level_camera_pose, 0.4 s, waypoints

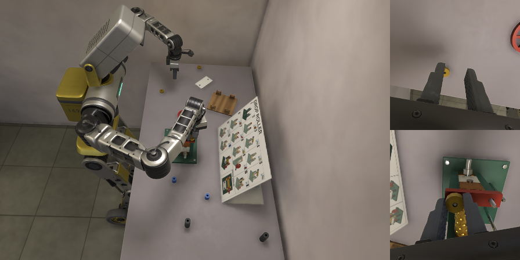R 46 990 693, 0 100 0, -96 0 -28, 24. L -50 1014 1121, 0 100 0, 0 0 -100, 29. Base. Camera 1166, 5 80 59, 100 -6 0
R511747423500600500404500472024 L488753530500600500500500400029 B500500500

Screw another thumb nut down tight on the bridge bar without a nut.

R511748423500600500416500554000
